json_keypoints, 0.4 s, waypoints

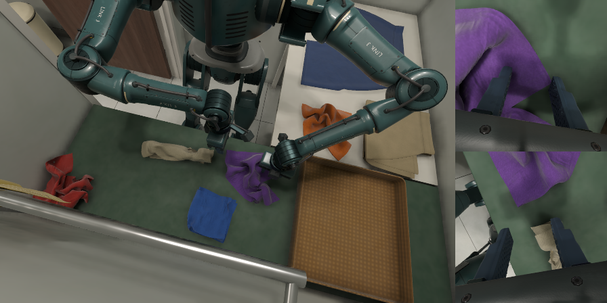R 343 95 904, 1 9 -100, 100 -4 1, 46. L 361 285 793, 0 1 -100, 15 99 0, 45. Base. Camera 603 151 1530, -35 -5 -93, -26 97 5
{"right": {"points": [341.5, 84.0, 1024.0, 309.5, 96.3, 904.3, 375.6, 93.9, 904.7]}, "left": {"points": [361.1, 284.3, 913.2, 365.3, 317.2, 793.4, 355.8, 252.8, 793.1]}, "base": [0.0, 0.0, 0.000]}

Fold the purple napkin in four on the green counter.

{"right": {"points": [341.3, 83.7, 1023.4, 309.7, 97.2, 903.7, 375.8, 93.7, 904.2]}, "left": {"points": [361.3, 284.2, 913.3, 365.0, 315.8, 793.5, 356.0, 254.3, 793.1]}, "base": [-0.2, 0.0, 0.000]}
